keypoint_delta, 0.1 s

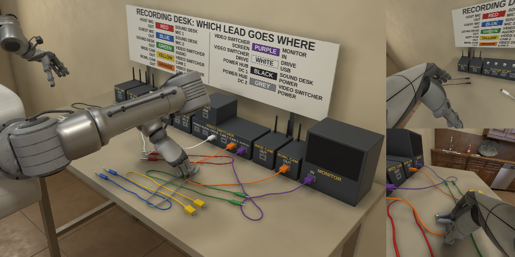R -17 744 1133, 38 91 20, 47 0 -88, 6, tips 17 34 122, 18 67 124, 7 47 80, -11 43 72. L -524 516 1451, 42 91 -2, -6 0 -100, 104, tips 9 10 133, 25 -112 135, 6 -113 135, -11 -113 131. Base. Camera 1609, 0 45 89, 100 0 0

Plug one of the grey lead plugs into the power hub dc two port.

R504500499491499511499500505t500501501i500500500m500500500r500499499 L500500501500500499500501499 B500500500
